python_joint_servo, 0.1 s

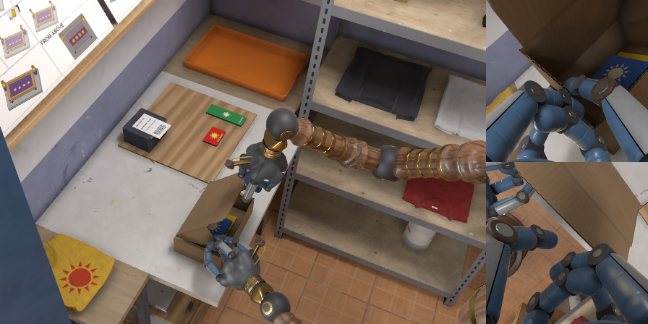R joints 41 40 -59 112 39 -116 128, 671 -182 261, 17 8 -98, 1 -100 -8, 40, tips 0 -29 175, -15 0 151, 0 30 179, 25 0 113. L joints 74 12 -109 93 -30 -9 143, 729 -59 122, 87 -48 -14, -45 -87 20, 0, tips 0 9 179, -15 0 152, 0 -7 169, 25 0 113. Torso joints 523. Base. Camera 381 783 1555, 21 -62 -76, -92 -40 7
right.servo_j([0.707, 0.693, -1.033, 1.959, 0.689, -2.018, 2.240])
right.gripper.move(0.040)
right.move_thumb(0.000, -0.029, 0.175)
right.move_index(-0.015, 0.000, 0.151)
right.move_middle(0.000, 0.030, 0.179)
right.move_ring(0.025, 0.000, 0.113)
left.servo_j([1.290, 0.214, -1.903, 1.627, -0.519, -0.165, 2.499])
left.gripper.move(0.000)
left.move_thumb(0.000, 0.009, 0.179)
left.move_index(-0.015, 0.000, 0.152)
left.move_middle(0.000, -0.007, 0.169)
left.move_ring(0.025, 0.000, 0.113)
torso.move(0.523)
base.move(0.000, 0.000, 0.000)

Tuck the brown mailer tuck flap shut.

right.servo_j([0.627, 0.842, -1.061, 1.818, 0.836, -2.019, 2.343])
right.move_index(-0.018, 0.001, 0.149)
right.move_ring(0.026, 0.000, 0.114)
left.servo_j([1.287, 0.214, -1.899, 1.625, -0.517, -0.160, 2.499])
left.move_thumb(0.000, -0.006, 0.169)
left.move_index(-0.018, 0.000, 0.149)
left.move_middle(0.000, 0.001, 0.164)
left.move_ring(0.026, 0.000, 0.114)
